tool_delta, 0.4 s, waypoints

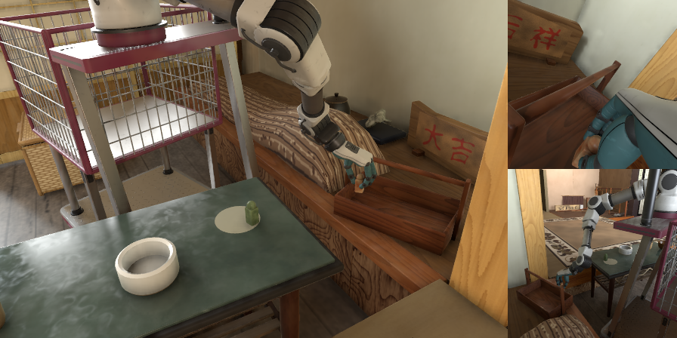R 288 587 964, 16 99 2, 88 -13 -45, 19, tips 15 26 125, 21 59 126, 4 60 126, -12 53 122. Camera 1002, -3 48 88, 100 6 0

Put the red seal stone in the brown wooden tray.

R513498555500500500485t502518495i499489496m500493497
